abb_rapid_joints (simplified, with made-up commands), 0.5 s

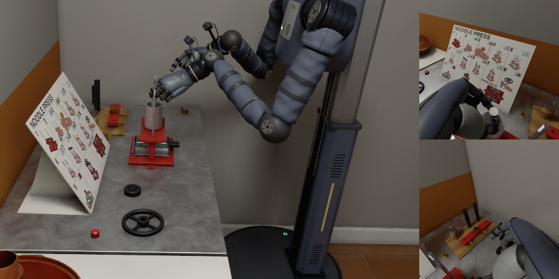R joints 3 23 -39 137 -28 -98 112, 446 -160 252, 60 30 -74, 45 -89 0, 50, tips 15 2 124, 15 91 126, 6 43 74, -9 40 65, -21 39 59. L joints 17 7 -49 111 -25 -84 107, 523 -6 217, 48 -46 -74, -70 -71 -1, 4, tips 17 -34 124, 17 -61 125, 6 -45 63, -10 -43 56, -22 -42 51. Torso joints 783. Base. Camera 525 1421 738, -12 -90 -42, -99 9 9
T_ROB_R: MoveAbsJ [3.4,23.3,-38.5,136.9,-27.7,-98.1,111.6], v10, fine, tool0;
T_ROB_R: g_MoveTo 49.8;
T_ROB_R: Set_thumb [14.7,2.2,124.5];
T_ROB_R: Set_index [14.9,90.8,125.5];
T_ROB_R: Set_middle [6.2,43.2,73.8];
T_ROB_R: Set_ring [-9.5,40.0,65.4];
T_ROB_R: Set_little [-21.3,39.1,59.2];
T_ROB_L: MoveAbsJ [17.1,6.9,-48.6,110.8,-25.2,-83.7,106.9], v10, fine, tool0;
T_ROB_L: g_MoveTo 3.7;
T_ROB_L: Set_thumb [16.9,-34.2,124.3];
T_ROB_L: Set_index [17.3,-61.2,125.2];
T_ROB_L: Set_middle [6.4,-44.6,62.9];
T_ROB_L: Set_ring [-9.9,-43.2,55.6];
T_ROB_L: Set_little [-21.9,-41.7,51.1];
Set_torso [782.9];
Set_base [0.0,0.0,0.0];

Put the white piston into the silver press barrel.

T_ROB_R: g_MoveTo 49.9;
T_ROB_R: Set_thumb [14.7,2.6,124.5];
T_ROB_R: Set_index [15.0,90.6,125.5];
T_ROB_R: Set_middle [6.2,43.3,73.6];
T_ROB_R: Set_ring [-9.5,39.6,64.8];
T_ROB_R: Set_little [-21.3,39.1,58.8];
T_ROB_L: MoveAbsJ [15.7,7.2,-48.9,108.5,-26.3,-80.6,108.6], v40, fine, tool0;
T_ROB_L: g_MoveTo 0.0;
T_ROB_L: Set_thumb [18.7,-48.2,119.2];
T_ROB_L: Set_index [18.2,-47.7,120.3];
T_ROB_L: Set_middle [6.3,-44.6,63.5];
T_ROB_L: Set_ring [-10.0,-43.4,55.2];
T_ROB_L: Set_little [-21.5,-41.8,51.2];
